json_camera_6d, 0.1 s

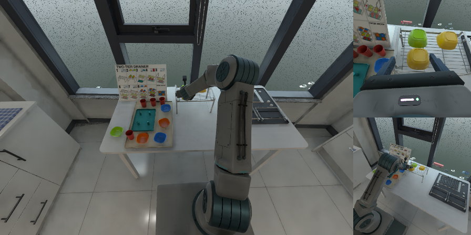R 54 -172 947, -1 -16 99, 98 -18 -1, 94. Base. Camera 791, 0 -66 -75
{"arm": {"position": [0.054, -0.172, 0.947], "rotation": [-0.181, -0.971, -0.156, 0.983, -0.181, -0.015], "gripper": 0.094}, "base": [0.000, 0.000, 0.000]}

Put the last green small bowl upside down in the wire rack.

{"arm": {"position": [-0.002, -0.162, 0.921], "rotation": [-0.450, -0.884, -0.126, 0.893, -0.448, -0.049], "gripper": 0.094}, "base": [0.000, 0.000, 0.000]}
